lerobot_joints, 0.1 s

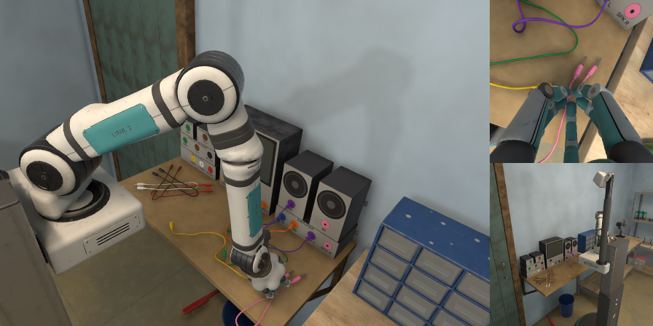R joints 53 52 120 -62 -27 121, 431 -319 54, 52 -2 -86, -30 -94 -16, 15, tips 0 -16 147, 15 -5 146, 9 13 147, -9 12 146, -14 -5 146. Torso joints 894. Base. Camera -96 -623 853, 63 55 -55, 69 -72 7
{"j1.pos": 52.5, "j2.pos": 52.4, "j3.pos": 119.9, "j4.pos": -61.9, "j5.pos": -26.9, "j6.pos": 120.9, "grip.pos": 10, "thumb_x.pos": 0.0, "thumb_y.pos": -15.8, "thumb_z.pos": 146.7, "index_x.pos": 14.7, "index_y.pos": -4.9, "index_z.pos": 146.4, "middle_x.pos": 9.4, "middle_y.pos": 12.6, "middle_z.pos": 146.6, "ring_x.pos": -9.0, "ring_y.pos": 12.3, "ring_z.pos": 146.4, "little_x.pos": -14.4, "little_y.pos": -5.0, "little_z.pos": 146.2, "t1.pos": 893.5, "forward.pos": 0.0, "left.pos": 0.0, "turn_left.pos": 0.0}

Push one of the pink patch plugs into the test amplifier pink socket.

{"j1.pos": 52.1, "j2.pos": 53.2, "j3.pos": 119.2, "j4.pos": -60.4, "j5.pos": -28.2, "j6.pos": 119.8, "grip.pos": 10, "thumb_x.pos": 0.0, "thumb_y.pos": -16.0, "thumb_z.pos": 146.8, "index_x.pos": 14.9, "index_y.pos": -4.9, "index_z.pos": 147.0, "middle_x.pos": 9.3, "middle_y.pos": 12.6, "middle_z.pos": 146.9, "ring_x.pos": -9.4, "ring_y.pos": 12.8, "ring_z.pos": 146.8, "little_x.pos": -15.4, "little_y.pos": -5.1, "little_z.pos": 146.5, "t1.pos": 893.5, "forward.pos": 0.1, "left.pos": 0.0, "turn_left.pos": 0.0}
